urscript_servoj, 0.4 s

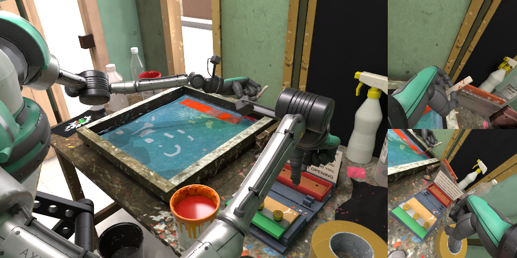R joints 59 38 -38 91 62 -75 -6, 599 -164 196, -1 1 -100, 78 62 0, 18, tips 15 23 124, 15 70 126, 6 43 74, -10 40 66, -22 39 59. L joints 45 37 -32 69 57 -21 56, 734 261 149, 51 -70 -49, -83 -55 -9, 5, tips 18 -32 107, 18 -59 108, 7 -45 63, -10 -43 56, -22 -41 51. Torso joints 224. Base. Camera 277 -567 597, 22 83 -51, 95 -30 -7
servoj([1.0222, 0.6672, -0.6612, 1.5953, 1.0794, -1.3109, -0.0962]) # right
rq_move(206) # right
set_thumb([0.015, 0.023, 0.124]) # right
set_index([0.015, 0.070, 0.126]) # right
set_middle([0.006, 0.043, 0.074]) # right
set_ring([-0.010, 0.040, 0.066]) # right
set_little([-0.022, 0.039, 0.059]) # right
servoj([0.7905, 0.6512, -0.5603, 1.2090, 0.9902, -0.3615, 0.9853]) # left
rq_move(243) # left
set_thumb([0.018, -0.032, 0.107]) # left
set_index([0.018, -0.059, 0.108]) # left
set_middle([0.007, -0.045, 0.063]) # left
set_ring([-0.010, -0.043, 0.056]) # left
set_little([-0.022, -0.041, 0.051]) # left
set_torso([0.224])
set_base([0.000, 0.000, 0.0000])

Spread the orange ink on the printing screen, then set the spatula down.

servoj([1.0218, 0.6675, -0.6606, 1.5947, 1.0805, -1.3103, -0.0970]) # right
set_little([-0.021, 0.039, 0.059]) # right
servoj([0.7597, 0.7085, -0.5763, 1.2156, 1.1297, -0.3104, 0.8941]) # left
rq_move(255) # left
set_thumb([0.019, -0.044, 0.101]) # left
set_index([0.021, -0.048, 0.102]) # left
set_middle([0.007, -0.045, 0.062]) # left
set_little([-0.021, -0.041, 0.051]) # left
set_base([0.000, 0.000, -0.0002])
